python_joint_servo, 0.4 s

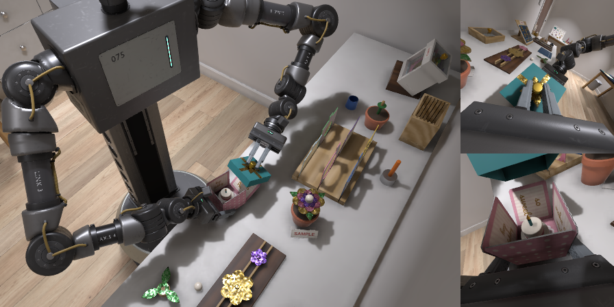R joints 44 30 -86 106 -23 -15 -133, 390 34 816, 9 82 -57, 99 -11 0, 91. L joints 64 61 -120 121 18 9 -117, 405 151 931, 30 -92 -25, -90 -36 23, 20. Torso joints 779. Camera 823 -320 1806, -45 40 -80, 67 74 0
right.servo_j([0.761, 0.529, -1.508, 1.857, -0.410, -0.263, -2.328])
right.gripper.move(0.091)
left.servo_j([1.117, 1.064, -2.090, 2.104, 0.315, 0.165, -2.040])
left.gripper.move(0.020)
torso.move(0.779)

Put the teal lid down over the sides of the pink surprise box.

right.servo_j([0.760, 0.530, -1.508, 1.855, -0.408, -0.259, -2.330])
right.gripper.move(0.089)
left.servo_j([0.994, 0.998, -2.076, 2.136, 0.436, 0.041, -2.239])
left.gripper.move(0.018)
